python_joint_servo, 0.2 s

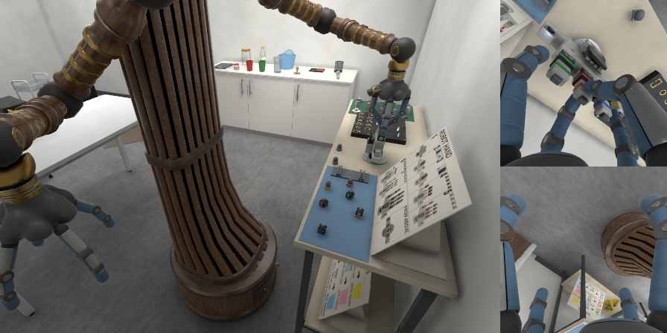R joints -13 -52 75 128 51 -102 -129, 49 -639 980, 0 0 -100, 0 100 0, 195, tips 0 -110 179, 109 0 179, 0 109 179, -109 0 179. L joints 64 70 -102 100 66 -82 40, 643 371 969, 2 1 -100, -100 -1 -2, 11, tips 0 14 176, 79 1 187, 0 -16 178, -78 -1 188. Torso joints 505. Base. Camera 581 -784 1448, -37 74 -56, 90 43 -3
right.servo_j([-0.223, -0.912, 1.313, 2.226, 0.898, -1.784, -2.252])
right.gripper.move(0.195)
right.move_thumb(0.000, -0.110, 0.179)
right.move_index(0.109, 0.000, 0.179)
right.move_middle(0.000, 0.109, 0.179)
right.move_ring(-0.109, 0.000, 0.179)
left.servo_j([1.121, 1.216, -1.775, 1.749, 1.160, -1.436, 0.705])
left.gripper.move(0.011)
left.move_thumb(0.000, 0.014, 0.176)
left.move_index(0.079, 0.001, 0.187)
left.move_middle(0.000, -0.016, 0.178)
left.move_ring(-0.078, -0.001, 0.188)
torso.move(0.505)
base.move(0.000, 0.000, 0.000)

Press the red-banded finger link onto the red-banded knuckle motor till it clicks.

right.servo_j([-0.225, -0.911, 1.313, 2.229, 0.898, -1.787, -2.249])
left.servo_j([1.118, 1.205, -1.785, 1.732, 1.154, -1.427, 0.697])
left.gripper.move(0.000)
left.move_thumb(0.000, -0.010, 0.160)
left.move_index(0.080, 0.001, 0.187)
left.move_middle(0.000, 0.023, 0.149)
left.move_ring(-0.079, -0.001, 0.188)
